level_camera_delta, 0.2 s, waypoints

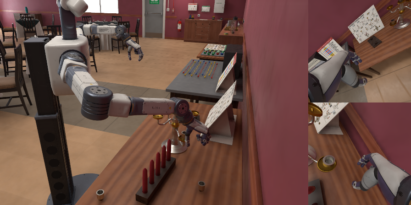R 196 584 890, -1 100 0, 97 1 24, 57, tips 15 11 124, 24 83 126, 7 83 125, -10 41 66, -21 39 59. L -134 396 1699, 0 100 0, -97 0 24, 55, tips 15 -12 125, 24 -82 125, 6 -82 126, -10 -40 66, -21 -39 59. Base. Camera 769, 1 40 92, 100 -2 0

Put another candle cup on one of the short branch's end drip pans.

R510536457500493499501t500500500i500500500m500500500r500500500l500500500 L500500500500500500501t500500500r500500500l500500499 B500500500
